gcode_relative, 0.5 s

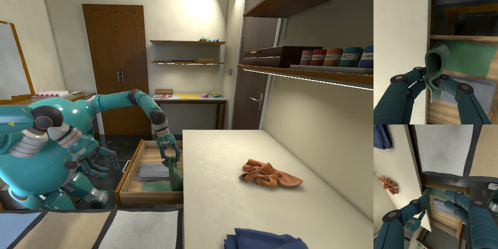R 436 -330 998, 48 26 -84, -87 0 -49, 32, tips 0 -25 145, 12 24 146, -12 24 146. L 628 -90 878, 28 -3 -96, -96 -5 -28, 0, tips 0 1 144, 12 -12 144, -12 -10 149. Base. Camera 700 -811 1347, -1 93 -36, 100 1 1

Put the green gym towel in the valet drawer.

T1 G91 G1 X0.0 Y0.0 Z0.0 A0.0 B0.0 C0.0 S31.8
T2 G91 G1 X-34.3 Y-3.9 Z-30.7 A0.0 B-1.6 C0.4 S0.0
